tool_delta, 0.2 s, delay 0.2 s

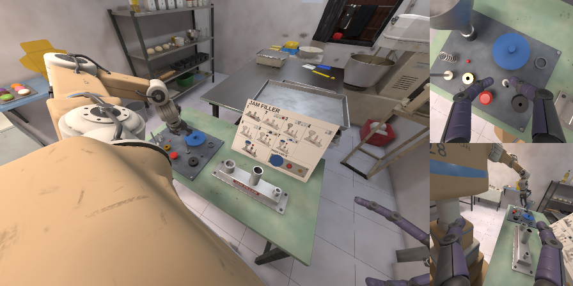R 310 342 58, -91 14 39, 36 -16 92, 126, tips 0 -74 146, 0 74 147. L -169 513 548, 3 91 42, 100 0 -6, 28, tips 0 23 146, 0 -22 147. Base. Head 54 47. Camera 1438, 0 73 69, 100 0 0

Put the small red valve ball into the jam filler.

R500500500500500500500 L535431515509503480501t500500500i500500500
